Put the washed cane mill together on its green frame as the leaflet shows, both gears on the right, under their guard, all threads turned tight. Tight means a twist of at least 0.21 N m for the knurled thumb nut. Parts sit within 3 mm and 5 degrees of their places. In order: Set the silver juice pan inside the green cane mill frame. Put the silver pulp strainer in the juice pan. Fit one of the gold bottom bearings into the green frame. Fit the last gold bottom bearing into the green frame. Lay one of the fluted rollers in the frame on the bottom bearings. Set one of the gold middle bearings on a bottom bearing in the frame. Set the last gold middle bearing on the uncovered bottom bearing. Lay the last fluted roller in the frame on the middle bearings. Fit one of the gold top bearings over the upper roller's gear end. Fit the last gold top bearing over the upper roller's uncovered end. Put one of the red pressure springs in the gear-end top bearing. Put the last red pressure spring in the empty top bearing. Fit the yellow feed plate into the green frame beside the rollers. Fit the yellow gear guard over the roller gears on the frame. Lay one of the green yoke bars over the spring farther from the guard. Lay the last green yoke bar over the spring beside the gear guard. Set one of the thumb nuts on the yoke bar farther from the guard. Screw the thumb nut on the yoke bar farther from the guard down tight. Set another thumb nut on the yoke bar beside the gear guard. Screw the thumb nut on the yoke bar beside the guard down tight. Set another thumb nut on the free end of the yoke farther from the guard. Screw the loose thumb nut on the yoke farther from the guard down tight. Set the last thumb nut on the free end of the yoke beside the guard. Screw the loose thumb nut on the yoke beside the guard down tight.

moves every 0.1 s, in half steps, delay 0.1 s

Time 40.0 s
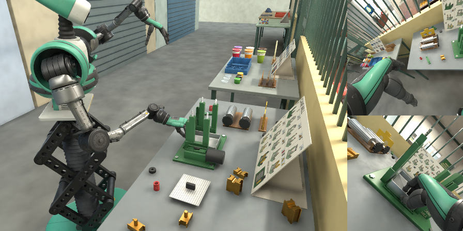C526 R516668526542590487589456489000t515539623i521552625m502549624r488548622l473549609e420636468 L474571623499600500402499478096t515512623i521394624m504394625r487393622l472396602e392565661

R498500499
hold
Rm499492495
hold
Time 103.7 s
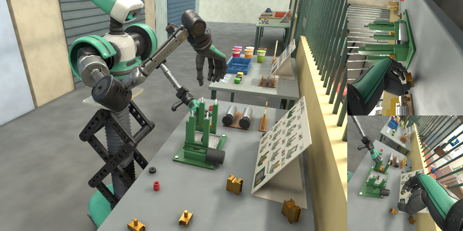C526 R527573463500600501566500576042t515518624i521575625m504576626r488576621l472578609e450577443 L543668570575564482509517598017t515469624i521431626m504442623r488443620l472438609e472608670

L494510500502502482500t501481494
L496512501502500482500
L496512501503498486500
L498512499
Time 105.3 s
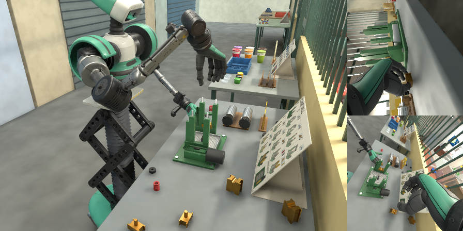C526 R526573463500600501566500576042t515518624i521575625m504576626r488576621l472578609e450577443 L543671570583553483511514598018t514469624i521431626m504442623r488443620l472438609e461616665

L500498500t500501500i500499500m500498500r500498500l500498500
Lt500502500i500498500m500497500r500497500l500497500
L500498500t500502500i500498500m500497501r500496500l500496500
Lt500509499i500493499m500490501r500488501l500490500
Lt501510500i500493500m500487502r500488501l500489500
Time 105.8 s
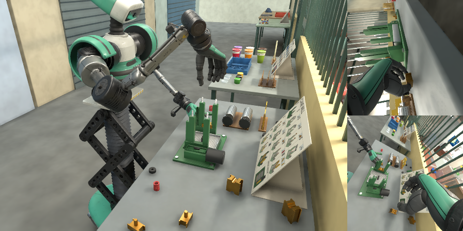C526 R527573463500600501566500576042t515518624i521575625m504576626r488576621l472578609e450577443 L543671570583553483511514598025t514473625i521428626m504439623r488439620l472434609e461616665

Li500496500m500488502r500489501l500489500
Li500501500m500493501r500493500
L500496500
L500480500
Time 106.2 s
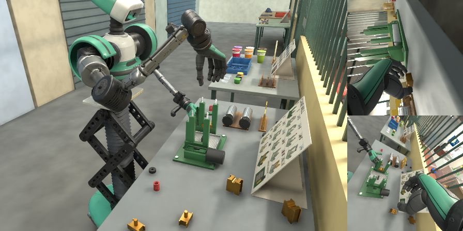C526 R526573463500600501566500576042t515518624i521575625m504576626r488576621l472578609e450577443 L543671570583553483511514598043t515482625i521423626m504426625r488426621l472422609e461616666

L500460500r500499500
L501442498501500504500
L501434496501502509500
L503446492504504520500
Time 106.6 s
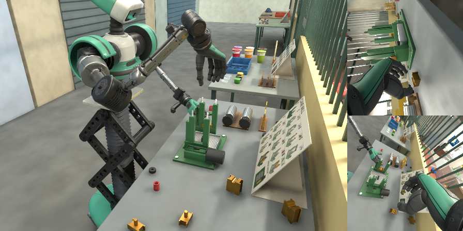C526 R526573463500600501566500576042t515518624i521575625m504576626r488576621l472578609e450577443 L542661570582555483511514598043t515482625i521424625m504425625r488425621l472422609e469606671

L503464492508506532500e601410513
L506474496510506539500e587416504
L508486501510506539500e565436496
L509496503509506537500e547456491
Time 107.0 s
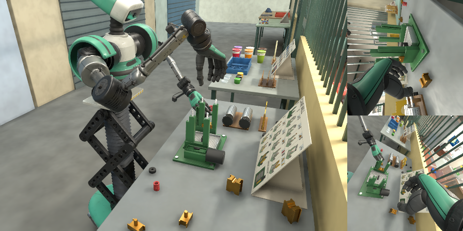C526 R527573463500600501566500575042t515518624i521575625m504576626r488576621l472578609e450577443 L542655568569571484512511599043t515482625i521424625m504425625r488425621l472422609e484593673

L511500504509506537500e538474487
L513504504512506540500e534492482
L513510500515508545500e535514472
L512512496515508549500e535530463
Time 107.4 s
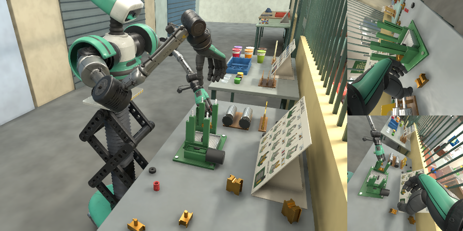C526 R526572463500600501566500576042t515518624i521575625m504576626r488576621l472578609e450577443 L544657570543590489514505599043t515482625i521424625m504425625r488425621l472422609e495588669

L511512493516508552500
L507508492516508547500
L503504491511506535500
L500502494508502522500
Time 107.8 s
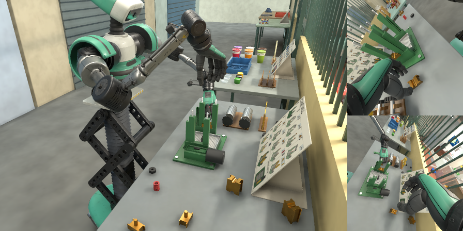C526 R527573463500600501566500576042t515518624i521575625m504576626r488576621l472578609e450577443 L545660569512599497519500598043t515482625i521424625m504425625r488425621l472422609e501594661

L501500498505500510500
L500500500
hold
L500500500500500500500
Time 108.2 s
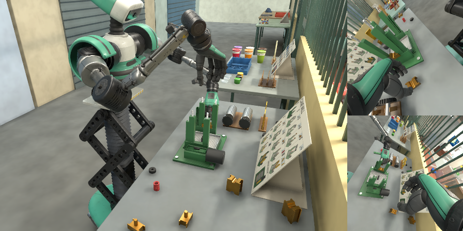C526 R526573463500600501566500576042t515518624i521575625m504576626r488576621l472578609e450577443 L545660569501600501520499598043t515482625i521424625m504425625r488425621l472422609e504596657

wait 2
L497516501499500502500
L495534503
L494544504501498503500
L497542503
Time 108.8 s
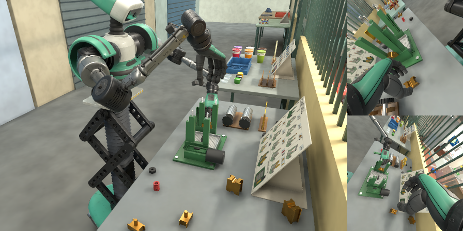C526 R526573463500600501566500576042t515518624i521575625m504576626r488576621l472578609e450577443 L544665569500600501520499598043t515482625i521424625m504425625r488425621l472422609e503599656

L497536501
L498530499
L500516500
hold
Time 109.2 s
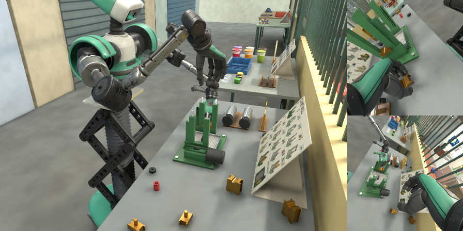C526 R526573463500600501566500576042t515518624i521575625m504576626r488576621l472578609e450577443 L544672569500600501519499598043t515482625i521424625m504425625r488425621l472422609e503601655

hold
Lt500494500i500506500m500505500r500505500l501505500
Lt500488500i500511500m500511500r500511500l501511500
L500500500t500497500i500504500m500502500r500506500l500506500
Lt501491498i500504499m500502499r500505500l500506500
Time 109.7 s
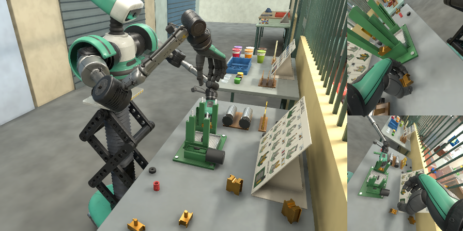C526 R526573463500600501566500576042t515518624i521575625m504576626r488576621l472578609e450577443 L544672569500600501519499598028t515475625i521431626m504432625r488432621l473429609e503601655

Lt502481494i500509497m500504498r500503500l500504500
Lt503470489i500516495m500509497r500504500l500505500
Lt503472489i500517495m500508498r500504499
Lt502473490r500505499
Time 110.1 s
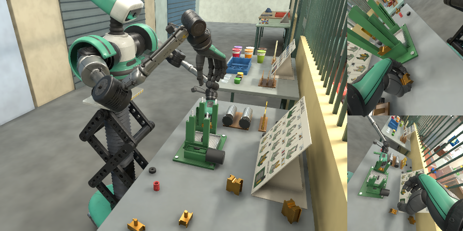C526 R527573463500600501566500576042t515518624i521575625m504576626r488576621l472578609e450577443 L544672569500600501519499598024t516471623i521432625m504433624r488434622l472434610e503601655

Li499517495
hold
hold
L500480500t501474490i499516495
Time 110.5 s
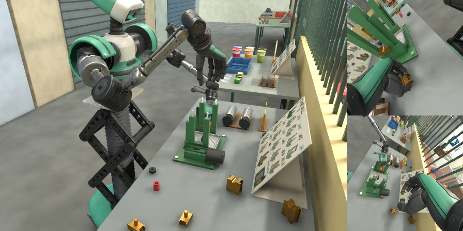C526 R526573463500600501566500576042t515518624i521575625m504576626r488576621l472578609e450577443 L544672569500600501519499598023t516471624i521432625m504433625r487435622l472435610e503601655

L500460500t501475491i500515496
L502434494498500499500
L503416486496502501500t501476492r501505499
L500400481496504501500m501506498
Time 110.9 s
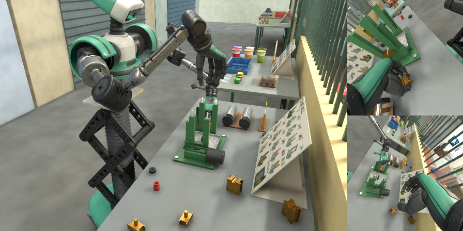C526 R527573463500600501566500576042t515518624i521575625m504576626r488576621l472578609e450577443 L544665569500600501519499598023t516471624i521432625m504433625r487435622l472435610e503599656

L501392479496506501500t500477492i499514496e517470499
L500388475496508501500t500477492m500505498r500505498e521472494
L499388472495508503500e523478487
L494390466495508503500t500478492i500513496
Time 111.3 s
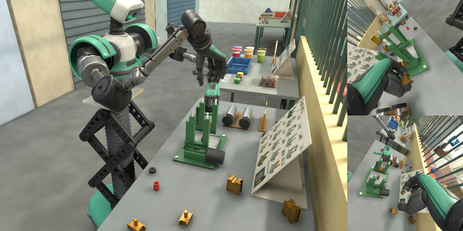C526 R527573463500600501566500576042t515518624i521575625m504576626r488576621l472578609e450577443 L544639563500600497524503597024t516471624i521432625m504433625r487435622l472435610e507592656

L492394460495508503500t500478493r501504499
L487400449493510502500
L483408437491512501500
L475426422491514503500
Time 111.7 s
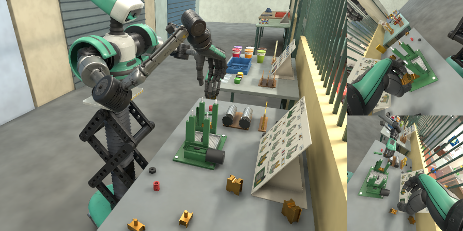C526 R527573463500600501566500576042t515518624i521575625m504576626r488576621l472578609e450577443 L542620556498600493530507595024t516472624i521433625m504433624r488435622l472435610e512590651

L469448410491514503500
L463470401491512503500e532504424
L461486396491510503500e526506422
L459498396493510502500e521510418
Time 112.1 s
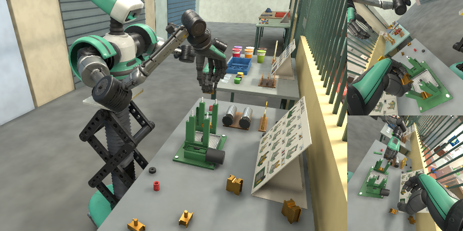C526 R527573463500600501566500576042t515518624i521575625m504576626r488576621l472578609e450577443 L536609537495599487539514591024t516472624i521433625m504433624r488435622l472435610e520591636

L461506396493510502500e515512417
L463508401493508502500
L468512413494506500500
L477516437496504501500
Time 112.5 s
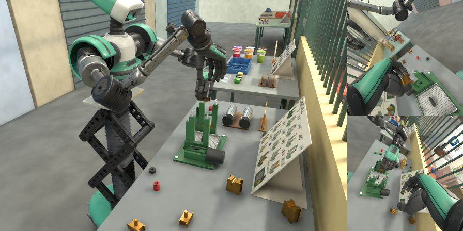C526 R527573463500600501566500576042t515518624i521575625m504576626r488576621l472578609e450577443 L528609515492598483545519587024t516472624i521433625m504434624r488435622l472435610e524593618

L485520463
L494514485
L499506496
L500502500498500499500
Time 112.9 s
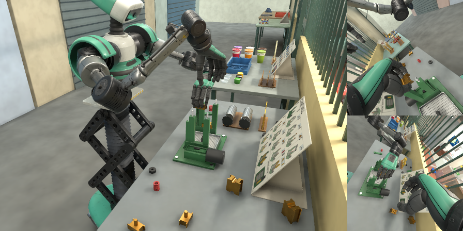C526 R527573463500600501566500576042t515518624i521575625m504576626r488576621l472578609e450577443 L525613505491598482547520586024t516472624i521433625m504434624r488435622l472435610e523595610

hold
hold
hold
L499500502501498498500
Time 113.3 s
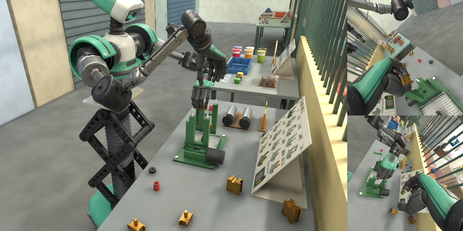C526 R527573463500600501566499576042t515518624i521575625m504576626r488576621l472578609e450577443 L524613505491598481547521586024t516472624i521433625m504434624r488435622l472435610e523595610

L497504501499496496500
L497508501500496494500
L497510501502496494500
L500510500
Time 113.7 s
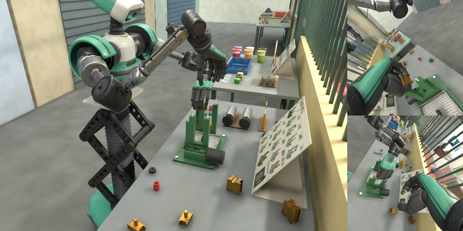C526 R527573463500600501566500576042t515518624i521575625m504576626r488576621l472578609e450577443 L524615505495598482545518587024t516472624i521433625m504434624r488435622l472435610e523595611

L500510500
L500510500
L500510500
L500510500
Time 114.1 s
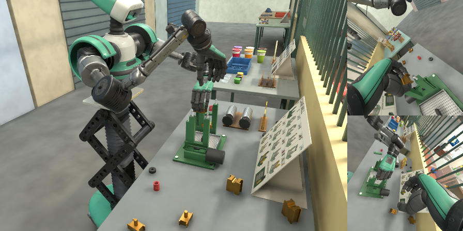C526 R527573463500600501566500576042t515518624i521575625m504576626r488576621l472578609e450577443 L525617505495598482545518588024t516472624i521433625m504434624r488435622l472435610e523596611

L497508501
L497510501
L500510500t499478493i499512497r500505498
L500510500
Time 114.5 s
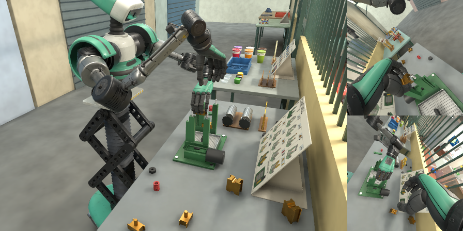C526 R526573463500600501566500576042t515518624i521575625m504576626r488576621l472578609e450577443 L524620505495598482545518588024t515472624i521433625m504434624r488435622l472435610e522597612

L500508500
L499508502
L499508502
L500506500
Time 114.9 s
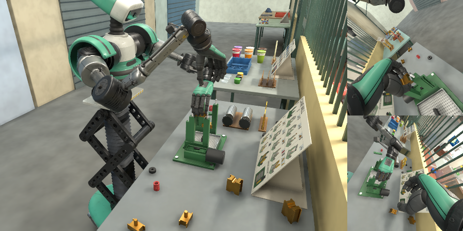C526 R527573463500600501566500576042t515518624i521575625m504576626r488576621l472578609e450577443 L524622505495598482545518588024t515472624i520433625m504434624r487436621l472435610e522598612

L499504497
L496500492
L494502492509500497500
L496504492520500490500
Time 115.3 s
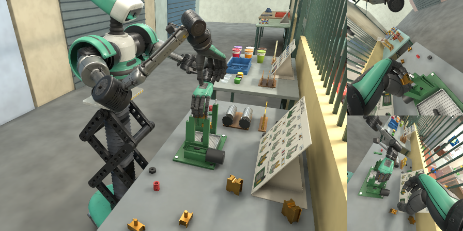C526 R527573463500600501566500576042t515518624i521575625m504576626r488576621l472578609e450577443 L524623504496598483545517588024t515472624i520433625m504434624r487436622l472435610e522599611

L496506492525500489500
L496508492522500491500t500479493i500511497m501504499
L497506497515500492500
L498502499508500496500
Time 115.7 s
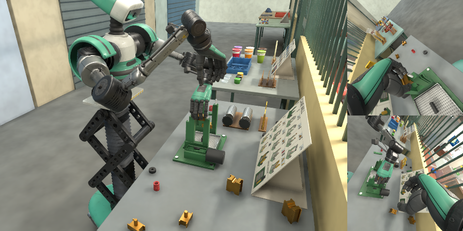C526 R527573463500600501566500576042t515518624i521575625m504576626r488576621l472578609e450577443 L524625503503600500545499589024t515472624i521433625m504434625r487436621l472435610e524593604

hold
hold
hold
hold
L500518500499500497500e500502506
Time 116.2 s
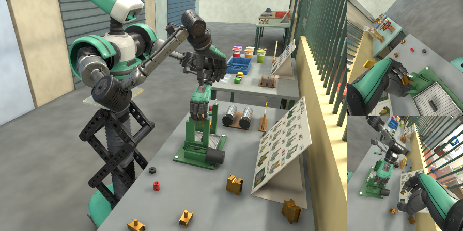C526 R527573463500600501566500576042t515518624i521575625m504576626r488576621l472578609e450577443 L524625503503600501545497589024t515472624i521433625m505433625r487436621l472435610e524593603

L499536502497502491500
L497542503491502476500
L494536504485502463500
L492532506482500454500
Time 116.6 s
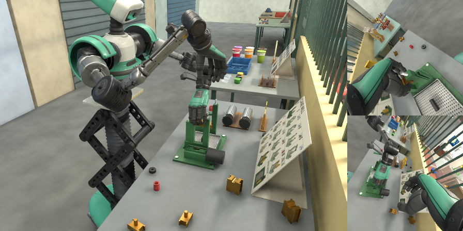C526 R526573463500600501566499575042t515518624i521575625m504576626r488576621l472578609e450577443 L524632503515599497546496589024t515472624i521433625m505433625r488436621l472435610e523595606

L490530505479500451500
L491530503479502451500
L491530503479502449500
L491528503479500449500
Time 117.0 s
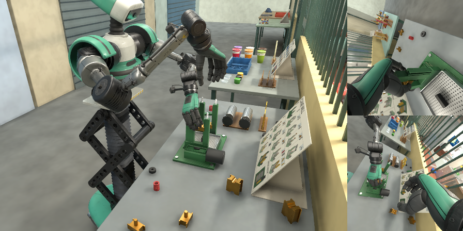C526 R527573463500600501566499576042t515518624i521575625m504576626r488576621l472578609e450577443 L524638504549586483544493590024t515472624i521433625m505433625r488438621l472435610e521599614

L491532503480500451500
L493536502480502451500
L493536502482502452500
L493534502484500459500
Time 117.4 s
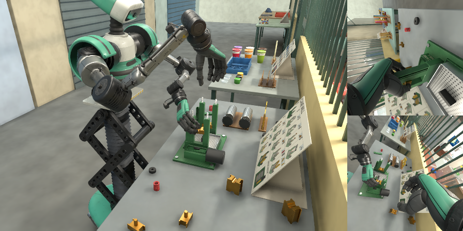C526 R526573463500600501566500576042t515518624i521575625m504576626r488576621l472578609e450577443 L523644504578555471540490591024t513471624i521433625m505433625r488440620l472435610e514611621

L494534500487500468500t503479493m500506498r500500501e467538510
L494540500492500478500e475528504
L494544498497500489500
L496544499499500496500t504479493r500498500
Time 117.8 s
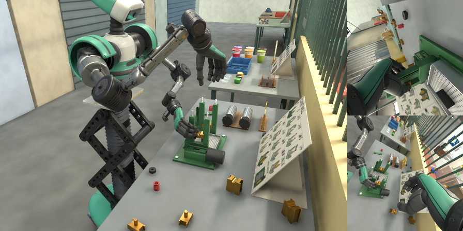C526 R527573463500600501566500576042t515518624i521575625m504576626r488576621l472578609e450577443 L523650504586540468539490592024t513472624i521433625m504433625r488440621l472435610e509616622

L496540499
L496524499
L496510499t504480493i499510497m500505498r500501500
hold
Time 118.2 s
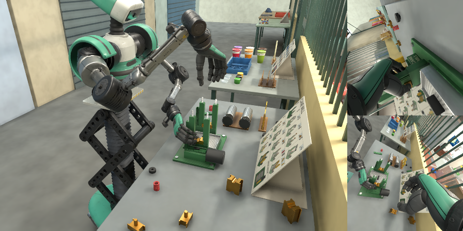C526 R527573463500600501566500576042t515518624i521575625m504576626r488576621l472578609e450577443 L523656504586539468539490592024t514472624i521433625m504433625r488438621l472435610e506619622

hold
L498498499500500500500
hold
hold
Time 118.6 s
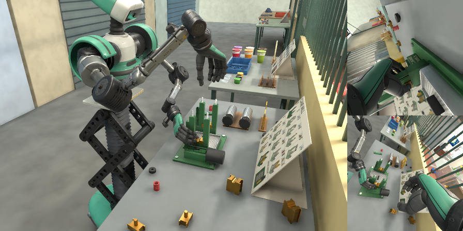C526 R527573463500600501566500576042t515518624i521575625m504576626r488576621l472578609e450577443 L523656504586538467539490592024t515472624i520433625m504433625r488440621l472435610e506619623

hold
Lt502482495i500509498r500499500
Lt501493498i500504499m500502499
Lt500501500i500499500m500499500
Lt500501500r500499500l500499500
Lt500501500i500498500m500498500r500498500l500497500
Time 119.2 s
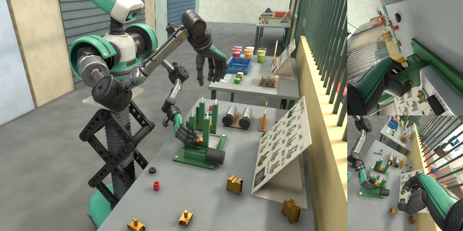C526 R527573463500600501566500576042t515518624i521575625m504576626r488576621l472578609e450577443 L523656504586538467539490592027t515474624i520432625m504433625r488439621l472435610e506619622

Lt500501500i500498500m500497500r500497500l500496500
Lt500504500i500495500m500495500r500495500l500494500
Lt500508500i500494500m500494500r500490501l500489500
Lt500507500i500496500r500489501
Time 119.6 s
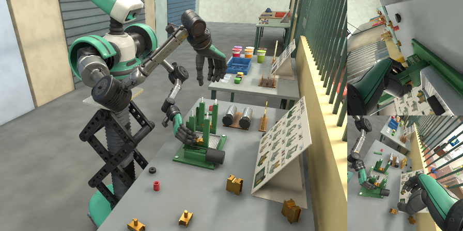C526 R526573463500600501566500576042t515518624i521575625m504576626r488576621l472578609e450577443 L523656504586539468539490592034t515477624i520428625m504429625r488434621l472430610e506619622

Lt500504500i501498500
L497498501
L483490507
L466482514
